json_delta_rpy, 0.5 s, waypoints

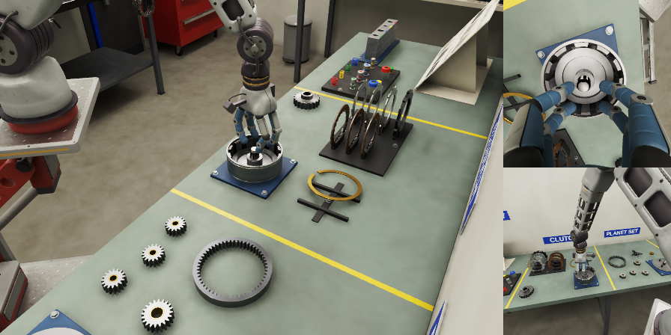R 717 -113 966, 1 -1 -100, -54 84 -1, 36, tips 18 -26 147, 18 26 147, -18 26 147, -18 -26 147. Base. Camera 586 -927 1524, 11 78 -62, 99 -15 -1

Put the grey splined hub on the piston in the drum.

{"arm": {"position": {"x": 113.7, "y": 161.8, "z": 20.2}, "rotation": {"roll": 0.1, "pitch": 0.3, "yaw": 4.1}, "thumb": {"thumb_x": 0.0, "thumb_y": -0.1, "thumb_z": 0.0}, "index": {"index_x": 0.0, "index_y": 0.3, "index_z": -0.1}, "middle": {"middle_x": 0.0, "middle_y": 0.2, "middle_z": -0.1}, "ring": {"ring_x": 0.0, "ring_y": -0.2, "ring_z": -0.1}}, "base": {"forward": -0.1, "left": -0.2, "turn_left": 0.0}}
